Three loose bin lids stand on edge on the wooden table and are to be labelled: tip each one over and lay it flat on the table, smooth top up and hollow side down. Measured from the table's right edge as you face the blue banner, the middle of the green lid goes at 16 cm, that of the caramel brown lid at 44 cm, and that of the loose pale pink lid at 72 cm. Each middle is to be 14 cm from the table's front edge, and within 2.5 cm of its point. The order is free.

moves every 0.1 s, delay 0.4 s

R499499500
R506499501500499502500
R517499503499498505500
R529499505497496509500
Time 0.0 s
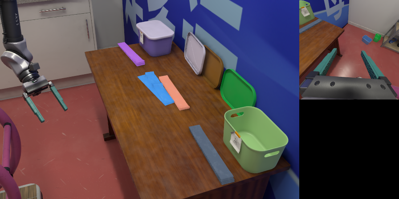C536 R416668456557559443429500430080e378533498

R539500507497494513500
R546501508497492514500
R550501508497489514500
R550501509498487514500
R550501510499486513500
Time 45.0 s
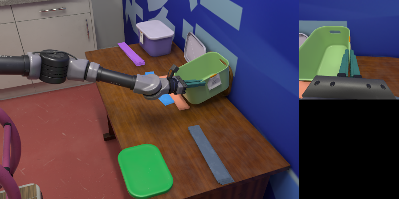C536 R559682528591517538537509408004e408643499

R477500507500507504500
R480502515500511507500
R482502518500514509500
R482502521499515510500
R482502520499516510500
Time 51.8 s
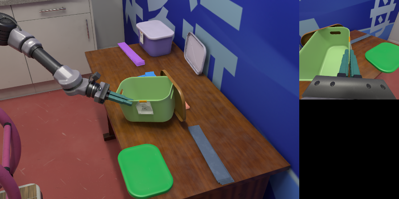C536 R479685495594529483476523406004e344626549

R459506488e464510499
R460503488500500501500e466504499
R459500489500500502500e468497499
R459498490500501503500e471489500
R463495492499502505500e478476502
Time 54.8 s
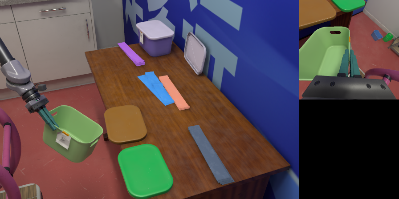C536 R402707483557570457454484413003e311595552

hold
hold
hold
R500500500
hold
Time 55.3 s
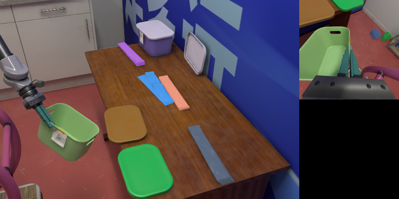C536 R400704483555571456455482413003e313587550

hold
R499498499500500500500
hold
R500495500
R501486500500500501500
R501474500499500502500
R502462500499500503500
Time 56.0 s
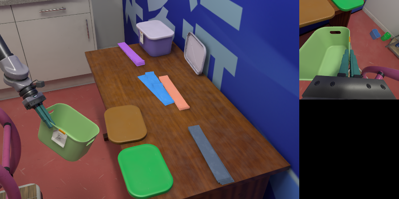C536 R400704483554572456455481413003e313587551

R505454501499500503500
R514450503
R522451505
R527452506
R532455508501500497500e504472485
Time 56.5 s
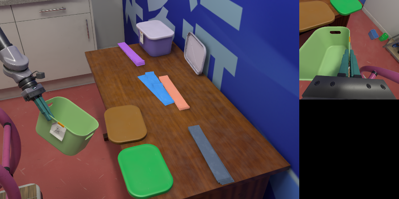C536 R400695483552573455456479413003e314576548

R538463510501500495500
R544473512502500492500
R550485516503499490500
R551494521503497489500
R547501529504493490500
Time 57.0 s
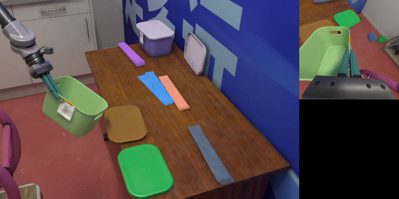C536 R414668486552573455455479413003e317552537

R542505538504488492500
R538508543504485493500
R536509545504484494500
R534510546504484495500
R534509546504484495500
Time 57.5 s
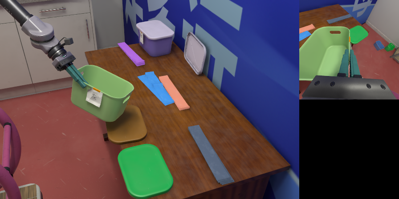C536 R440664497566566463458490410003e325559541

R534509546504484495500e521518505
R534509547504484495500
R534509547504485495500
R533509547504484495500
R533509546504484495500
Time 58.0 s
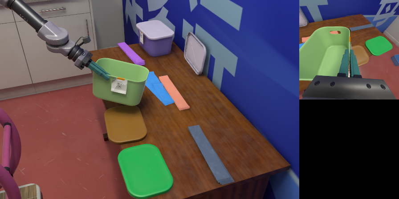C536 R459669520579560486484499401003e332570546

R532509546504484495500
R532509547505484495500
R532509546505484495500
R533509545504485495500
R534509542503486495500e537525491
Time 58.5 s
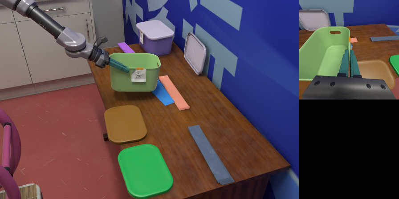C536 R478674544584553512512505401003e345581547

R537510537503489497500e540525487
R538511530503492498500e540526485
R535511522
R530509515501498499500
R522506510
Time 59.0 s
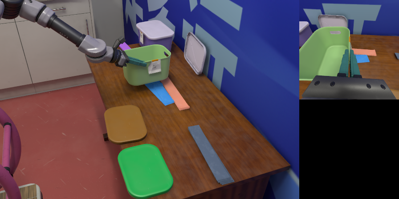C536 R496679567582545536537508407003e361595544

R515504506
R507501503
hold
hold
R499498499501500500500
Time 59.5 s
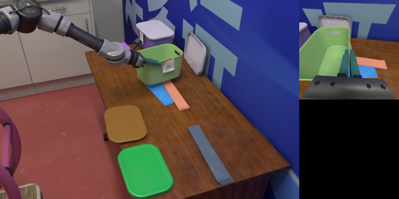C536 R512685576580543541542508410003e378607537

hold
R502497500502500499500
R508494502503500496500
R516491504504500492500
R523489506504499488500
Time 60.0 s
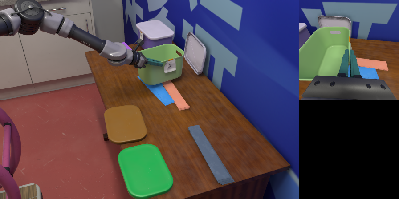C536 R514685577580543542542509410003e380608536

R525488507505499487500
R524488507505499488500
R521490507504499490500
R518493506503499493500
R517496506502499496500
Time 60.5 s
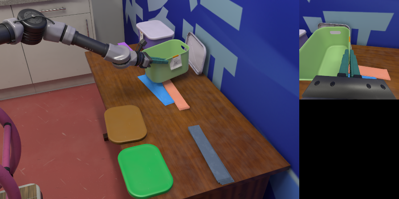C536 R522682579584531544544508410003e381618534

R517497505
R516497503
R516495502501501499500
R515497499
R513500493501501500500
